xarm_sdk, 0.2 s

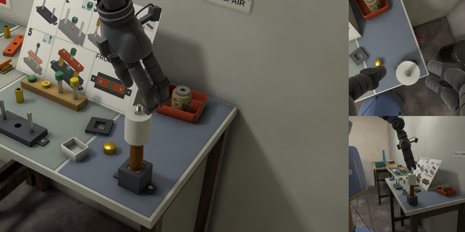R 707 -86 258, 29 5 -96, 22 -98 1, 69, tips 0 -47 176, 15 45 178, -15 45 178. Base. Camera 416 -749 756, 39 69 -61, 90 -43 9
arm.set_servo_cartesian([706.7, -86.4, 257.8, 179.3, -17.1, 12.9])
arm.set_gripper_position(384)
arm.move_thumb(0.0, -46.5, 176.3)
arm.move_index(15.2, 44.8, 178.2)
arm.move_middle(-15.2, 44.7, 177.9)
base.move(0.0, 0.0, 0.0)

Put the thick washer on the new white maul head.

arm.set_servo_cartesian([710.4, -83.6, 273.1, 179.3, -11.8, 12.9])
arm.set_gripper_position(389)
arm.move_thumb(0.0, -46.9, 176.3)
arm.move_index(15.2, 46.1, 178.2)
arm.move_middle(-15.2, 46.0, 177.9)
